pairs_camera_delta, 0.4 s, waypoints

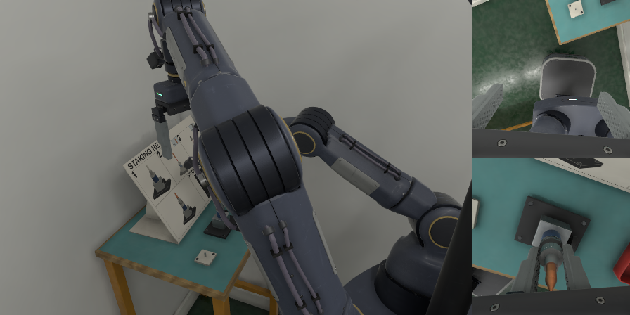R -53 144 1078, 5 88 47, -3 -47 88, 25. L -81 -31 639, 5 88 47, 74 -35 57, 110. Base. Camera 736, -5 -88 -47

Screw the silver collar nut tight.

R: position x=-1 y=+0 z=+0 rotation rx=+2.8 ry=+45.6 rz=+24.2 grip=-6 | L: position x=+0 y=+0 z=+0 | base forward=+0 left=+0 turn_left=+0.0
